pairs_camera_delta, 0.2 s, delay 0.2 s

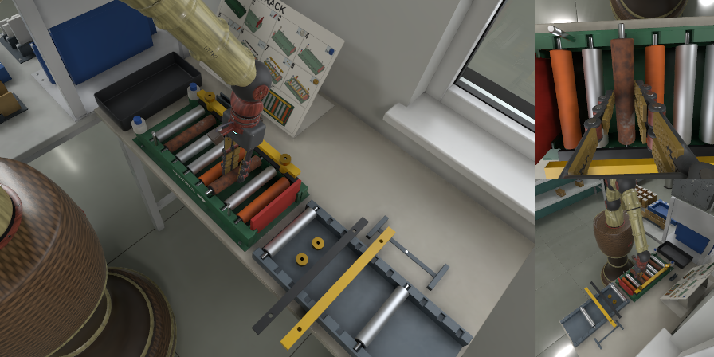R -79 -19 988, -17 63 76, -71 -61 35, 29. Camera 1694, 6 -55 -84

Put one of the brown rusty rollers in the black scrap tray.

position x=-7 y=-3 z=-20 rotation rx=+0.0 ry=-0.1 rz=+0.0 grip=-11
